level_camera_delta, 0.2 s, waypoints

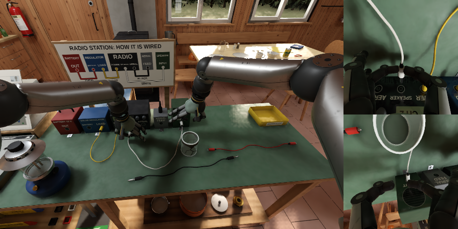R 92 498 550, -13 98 16, -99 -13 -5, 24, tips 0 -22 129, 23 102 129, 0 20 131, -23 102 129. L -218 575 514, 1 99 15, -100 0 1, 7, tips 0 14 129, 23 -78 145, 0 -10 131, -23 -76 145. Base. Camera 615, 0 64 77, 100 0 0

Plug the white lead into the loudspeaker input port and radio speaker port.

R528503479501521499499t500500500i500500500m500501499r500500500 L500500501500500500493t500492495i500500500m500512494r500500500 B500500500
